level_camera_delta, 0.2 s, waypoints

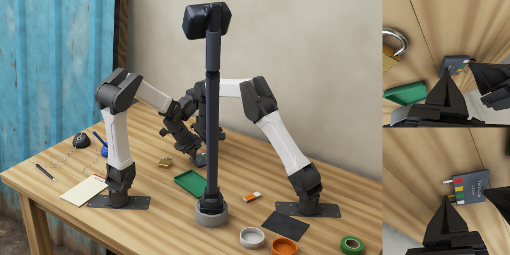R 74 965 1550, 0 100 -1, -86 0 -50, 0. L 3 960 1510, 51 86 -2, 73 -42 53, 0. Camera 984, 0 49 87, 100 0 0

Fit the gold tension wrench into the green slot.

R500500500500500500500 L500500500
